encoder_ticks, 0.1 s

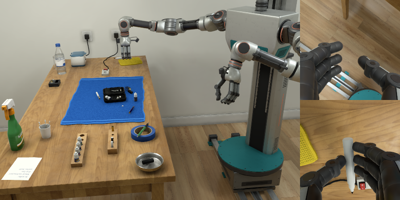R joints 46 70 -19 48 -121 102 92, 479 -759 103, -2 0 -100, 59 81 -2, 9, tips 0 -15 145, 23 12 146, 0 12 146, -23 12 147. L joints 66 46 -54 106 -121 95 -42, 598 239 154, 42 0 -91, 0 -100 0, 26, tips 0 22 144, 23 -21 147, 0 -21 147, -23 -21 147. Torso joints 599. Base. Camera 1656 1150 769, -53 -74 -41, -81 59 -3
2577,2839,1830,2591,667,3207,3094,9,0,-15,145,23,12,146,0,12,146,-23,12,147,2799,2573,1430,3255,667,3130,1573,26,0,22,144,23,-21,147,0,-21,147,-23,-21,147,599,0,0,2048

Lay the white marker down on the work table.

2575,2840,1830,2594,668,3206,3096,0,0,8,134,23,-1,141,0,-1,140,-23,-2,142,2799,2572,1430,3253,667,3129,1571,26,0,23,144,23,-21,147,0,-21,147,-23,-21,147,599,-12,-19,2083
